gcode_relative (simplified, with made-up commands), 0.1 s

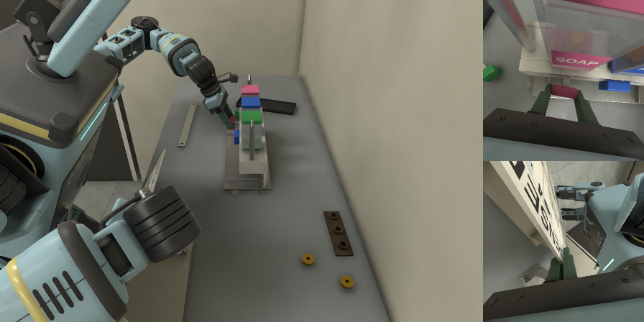R 331 -289 246, -41 57 -71, -87 -1 50, 3. L 470 346 88, 45 -5 -89, -12 -99 -1, 43. Base. Camera 511 -678 690, 0 80 -60, 100 0 0

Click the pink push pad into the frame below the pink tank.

T1 G91 G1 X0.0 Y0.0 Z0.0 A0.0 B0.0 C0.0 S0.0
T2 G91 G1 X0.6 Y-1.2 Z1.3 A0.0 B1.5 C1.5 S32.7
